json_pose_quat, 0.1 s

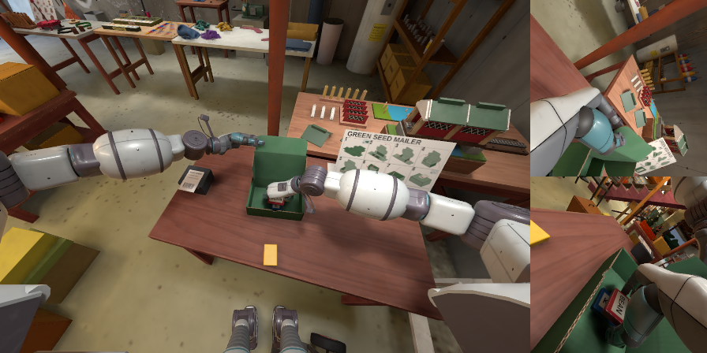R 517 -55 32, 28 -2 -96, 12 99 1, 45, tips 22 15 153, 21 105 155, 9 56 79. L 653 19 249, -11 -99 -4, -81 7 58, 0, tips 21 -47 153, 29 -65 154, 6 -63 154. Base. Head 0 54. Camera 119 0 746, 59 0 -81, 0 -100 0
{"right": {"position": [0.517, -0.055, 0.032], "rotation": [0.140, 0.058, 0.988, -0.004], "gripper": 0.045, "thumb": [0.022, 0.015, 0.153], "index": [0.021, 0.105, 0.155], "middle": [0.009, 0.056, 0.079]}, "left": {"position": [0.653, 0.019, 0.249], "rotation": [0.635, 0.620, -0.365, 0.282], "gripper": 0.000, "thumb": [0.021, -0.047, 0.153], "index": [0.029, -0.065, 0.154], "middle": [0.006, -0.063, 0.154]}, "base": [0.000, 0.000, 0.000], "head": [0.000, 0.942]}

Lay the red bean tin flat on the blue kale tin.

{"right": {"position": [0.517, -0.055, 0.031], "gripper": 0.058, "thumb": [0.022, 0.004, 0.153], "index": [0.022, 0.114, 0.155], "middle": [0.009, 0.054, 0.088]}, "left": {"position": [0.653, 0.019, 0.248], "rotation": [0.635, 0.619, -0.366, 0.282], "gripper": 0.001, "thumb": [0.024, -0.081, 0.137], "index": [0.029, -0.041, 0.143], "middle": [0.007, -0.052, 0.147]}}
